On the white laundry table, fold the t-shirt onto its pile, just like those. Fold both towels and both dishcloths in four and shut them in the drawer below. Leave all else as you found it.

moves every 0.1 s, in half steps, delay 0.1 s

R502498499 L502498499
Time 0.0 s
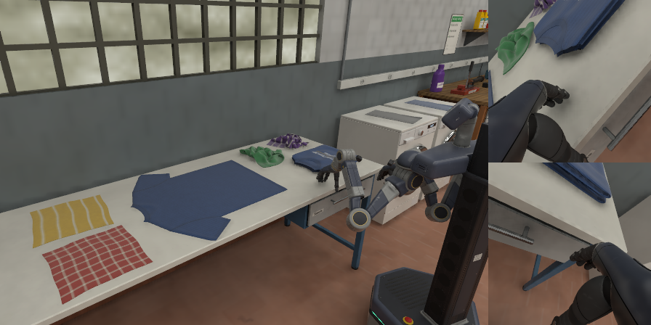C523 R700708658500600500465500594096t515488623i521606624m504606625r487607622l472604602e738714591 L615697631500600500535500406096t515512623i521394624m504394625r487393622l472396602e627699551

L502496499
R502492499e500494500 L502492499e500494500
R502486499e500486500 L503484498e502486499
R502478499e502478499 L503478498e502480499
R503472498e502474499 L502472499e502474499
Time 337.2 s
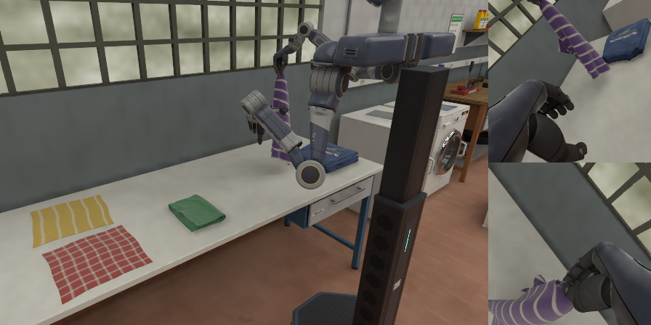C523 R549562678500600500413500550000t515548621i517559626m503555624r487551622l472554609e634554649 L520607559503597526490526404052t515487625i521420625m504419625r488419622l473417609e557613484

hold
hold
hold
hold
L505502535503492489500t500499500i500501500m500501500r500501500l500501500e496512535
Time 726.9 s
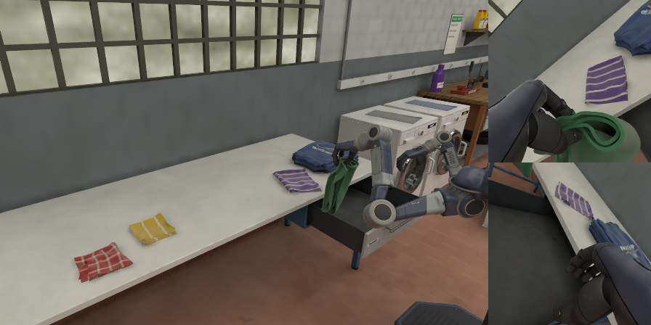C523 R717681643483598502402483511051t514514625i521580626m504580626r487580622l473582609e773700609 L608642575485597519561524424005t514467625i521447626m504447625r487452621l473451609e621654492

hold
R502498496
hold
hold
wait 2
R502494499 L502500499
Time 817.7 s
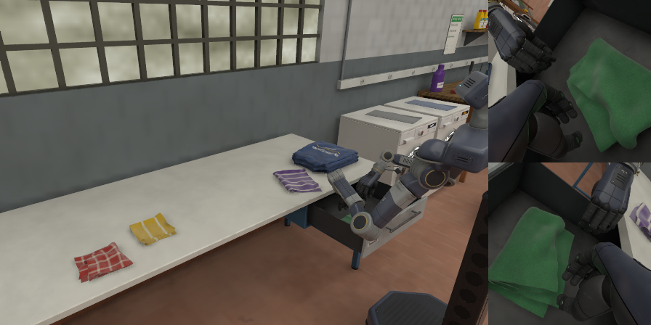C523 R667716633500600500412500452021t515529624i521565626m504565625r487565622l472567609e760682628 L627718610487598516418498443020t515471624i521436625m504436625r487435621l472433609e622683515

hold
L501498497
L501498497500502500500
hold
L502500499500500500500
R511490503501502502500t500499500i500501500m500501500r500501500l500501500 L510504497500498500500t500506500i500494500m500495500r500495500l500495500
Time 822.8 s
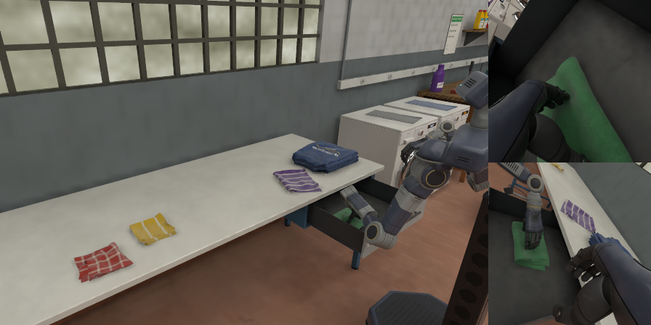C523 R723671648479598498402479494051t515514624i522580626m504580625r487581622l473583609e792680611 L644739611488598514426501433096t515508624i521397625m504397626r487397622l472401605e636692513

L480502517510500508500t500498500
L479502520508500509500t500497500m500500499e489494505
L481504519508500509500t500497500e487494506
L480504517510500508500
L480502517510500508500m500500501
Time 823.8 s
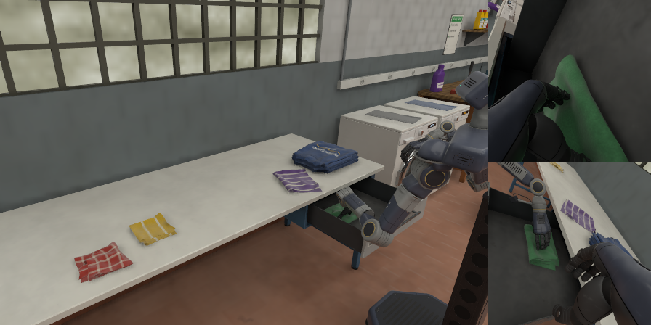C523 R723671648479598498402479494051t515514624i522580626m504580625r487581622l473583609e792680611 L634739622475592531425502434094t515506624i521397625m504397626r487397622l472400605e634691515

L482502516510500508500i500501500
L483502515507500508500
L489504509506500506500t501499500
hold
Li500502501
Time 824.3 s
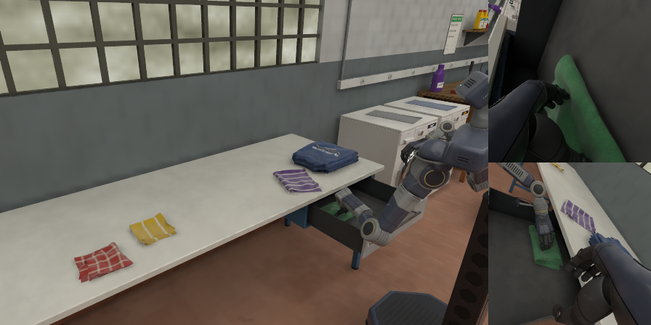C523 R723671648479598498402479494051t515514624i522580626m504580625r487581622l473583609e792680611 L630739626470588537425502434094t515506624i521396625m504397626r487397622l472400605e633690516

Lt502499500
L500500500i500503501
L502496496
L505490492
L506486491
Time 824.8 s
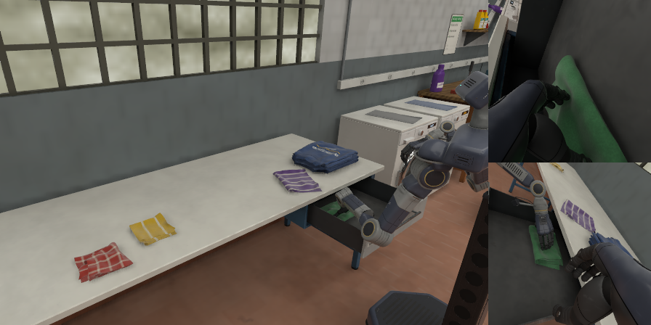C523 R723671648479598498402479494051t515514624i522580626m504580625r487581622l473583609e792680611 L630738626470588537425502434093t515506624i521398625m504397626r487397622l472400604e634691516

L505482492
L506482491t500501500
L506484491t499503500i500499500
L505484492
L506482491499498498500t499503500i500498500m500499500r500499500l500498499
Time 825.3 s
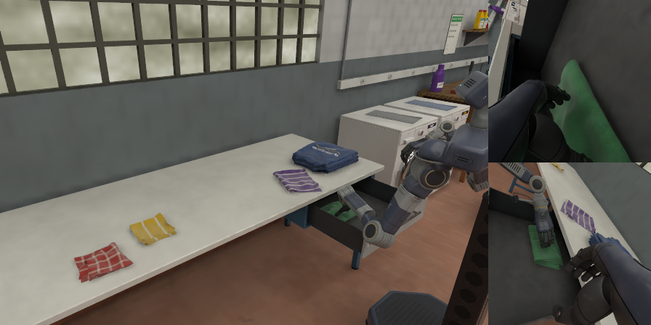C523 R723671648479598498402479494051t515514624i522580626m504580625r487581622l473583609e792680611 L632734624470588537425502434095t516508624i521398625m504397626r487397622l472399604e635691514

L512476481495496496500
L516470472493496492500m500499500r500499500l500498499
L515466467492494491500t500501500
L517466466491494489500i500497499m500499500r500499500l500499499e503500486
L517468466491494489500e502500487
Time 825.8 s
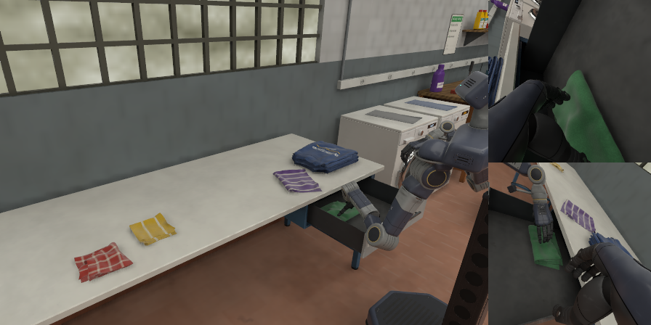C523 R723671648479598498402479494051t515514624i522580626m504580625r487581622l473583609e792680611 L635727617474591531428503431096t515510624i521398626m504396626r487396622l472397603e637692511

L515468467492494491500t500501500i500497499m500498500r500498500l500498499e504502488
L518468468492494491500r500499500
L518468468491494489500t500501499i500498499r500499500
L518468468491494489500t500501500m500499500
L512466469493492488500
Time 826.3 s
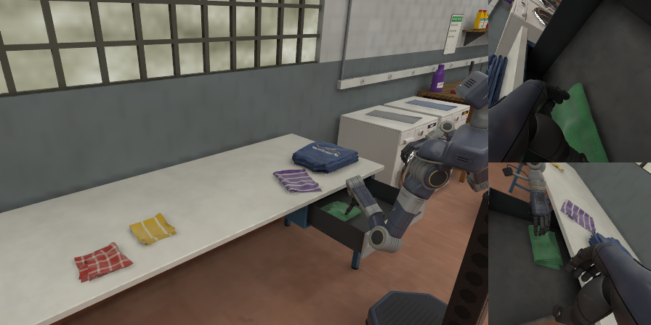C523 R723671648479598498402479494051t515514624i522580626m504580625r487581622l473583609e792680611 L640718608481596522432504427096t515512623i521397625m504394626r487394622l472396602e639693508

L493458474493488488500
L472448477494482490500
L462444481494478490500
L461442482494478487500
L461442482494478487500
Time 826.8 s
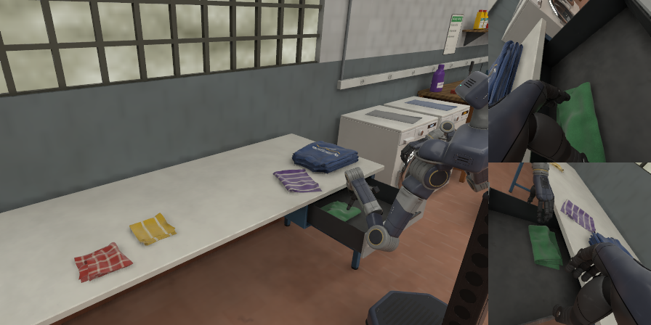C523 R723671648479598498402479494051t515514624i522580626m504580625r487581622l473583609e792680611 L636705602489598514445506417096t515512623i521399626m504394626r487393622l472396602e636691507

L462444481494478490500
L462444481494478490500e459474502
L462444481494478490500e458472500
L461444479495478489500e462472502
L459446483495478489500
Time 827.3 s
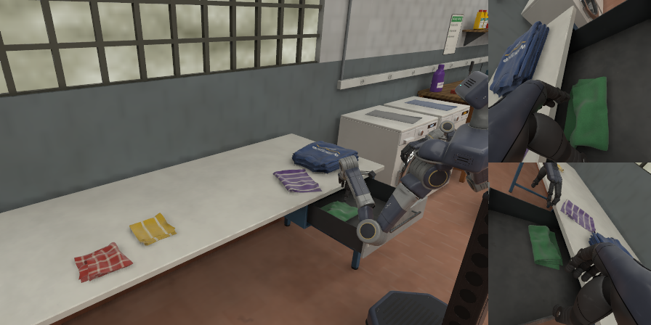C523 R723671648479598498402479494051t515514624i522580626m504580625r487581622l473583609e792680611 L625689597498600508465506407096t515512623i521399626m504394626r487393622l472396602e625685508

L449458496498474492500
L438470510501470497500
L432474516503468501500
L430474517503468501500
L430474517503468501500
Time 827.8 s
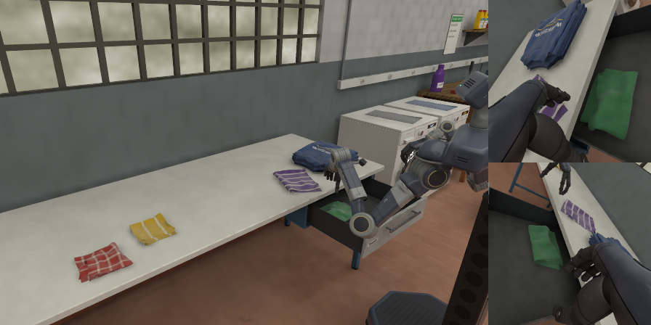C523 R723671648479598498402479494051t515514624i522580626m504580625r487581622l473583609e792681611 L609679598501600507492507401096t515512623i521399626m504394626r487393622l472396602e617679510

L430474517504468502500
L432476516504470502500
L432476516503470501500e477472512
L432474516503468501500e477470512
L437476515503470501500
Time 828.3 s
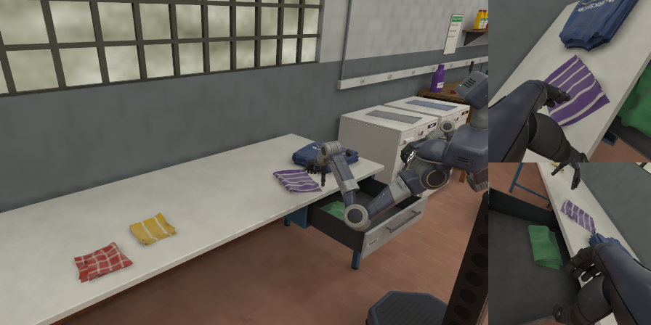C523 R723671648479598498402479494051t515514624i522580626m504580625r487581622l473583609e792680611 L589673603498600509522509403096t515512623i521399626m504394626r487393622l472396602e611672513

L463484508503482501500
L489494502
hold
hold
hold
Le486480481
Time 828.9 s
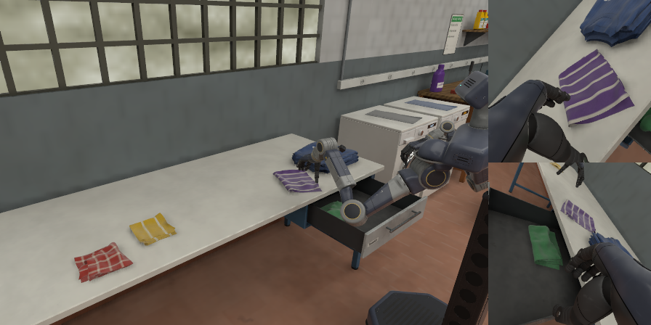C523 R723671648479598498402479494051t515514624i522580626m504580625r487581622l473583609e792680611 L583670605497599510532511406096t515512623i521399626m504394626r487393622l472396602e608668516

Le472456461
Le470446455
Le472442458
Le474436462
Le478434464
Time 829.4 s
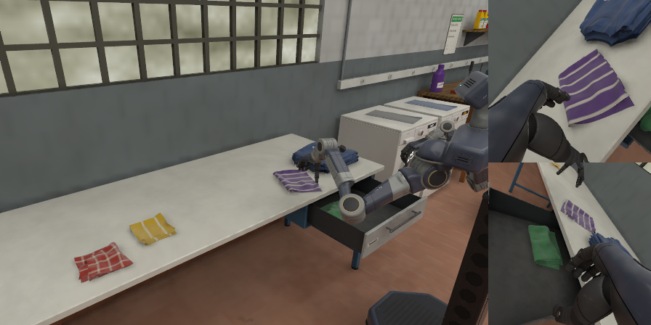C523 R723671648479598498402479494051t515514624i522580626m504580625r487581622l473583609e792681611 L583670605497599510532511406096t515512623i521399626m504394626r487393622l472396602e602657507

Le480428468
Le483422473
Le487420475
Le492436486
hold
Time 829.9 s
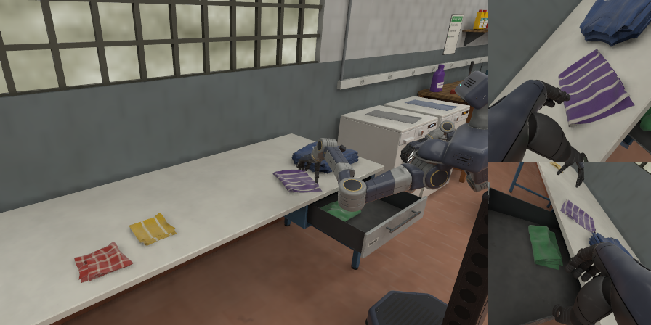C523 R723671648479598498402479494051t515514624i522580626m504580625r487581622l473583609e792680611 L583670605497599510532511406096t515512623i521399626m504394626r487393622l472396602e597636498

hold
L499502503t500498501i500498500m500501500r500501500l500501500
L497512523m500502500r500502500l500501501
L495524545497502499500t500496501i500501500m500504500r500504500l500502501
L492530556495504499500t500494502i500502501m500502500e491504562
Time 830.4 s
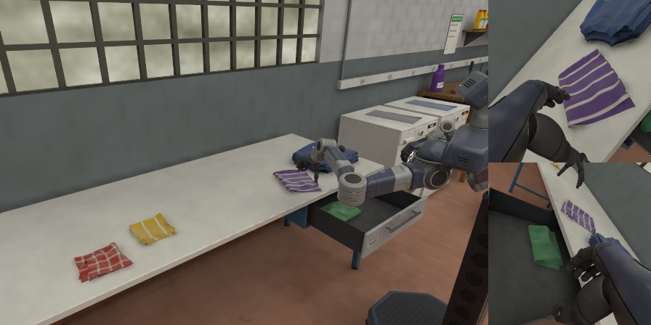C523 R723671648479598498402479494051t515514624i522580626m504580625r487581622l473583609e792681611 L582671607497599510532511406096t515510624i521397625m504395626r487395622l472397603e596634500

L492530556496504500500t500489503i500506502m500503500r500504500l500503502e493500565
L494528555497504499500t500498500i500502500m500499500l500502501e497506560
L493528554497504499500t500494501i500503501m500501500r500505500l500504502e500508561
L491528555497502499500t500503499i500497499m500503500r500503500l500502501
L492528556497502499500t500499499i500497499m500504500r500504500l500502501
